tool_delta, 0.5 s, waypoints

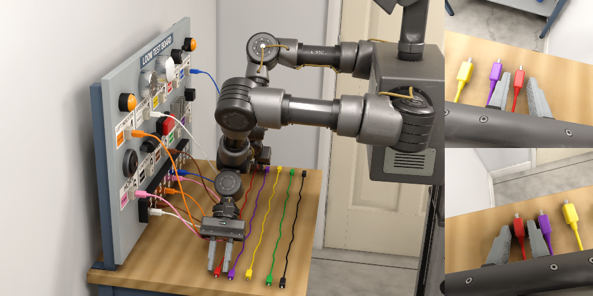R 115 874 1919, 13 74 65, 98 0 -20, 27. L -7 874 1318, -13 74 -66, -98 0 20, 27. Base. Camera 890, 0 39 92, 100 0 0

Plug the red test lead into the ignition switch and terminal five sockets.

R500500502500500500473 L500500501500500500473 B500500500
